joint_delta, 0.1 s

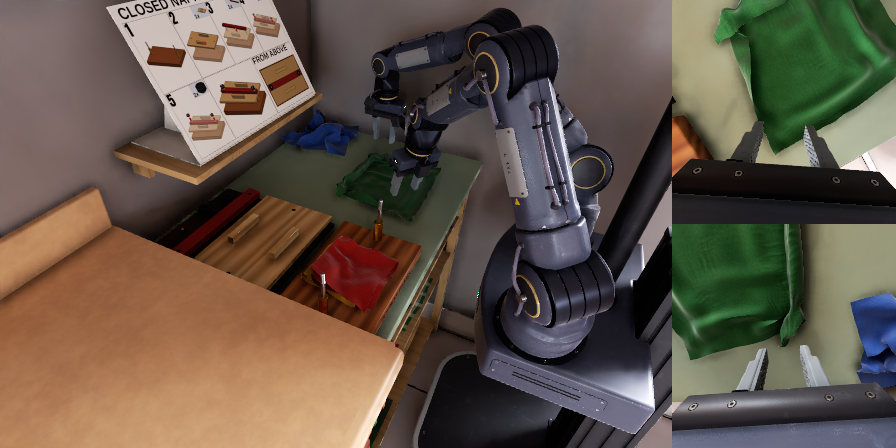R joints -14 47 -44 69 8 65 -107, 568 -350 77, 0 -7 -100, 100 -6 0, 40. L joints -50 46 -7 95 -18 40 20, 422 -122 74, 21 -15 -97, -59 -81 0, 51. Torso joints 438. Base. Camera 161 797 680, 35 -71 -61, -89 -45 1

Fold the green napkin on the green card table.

R458443470604487448549504 L516510516481508541469495 B500500500
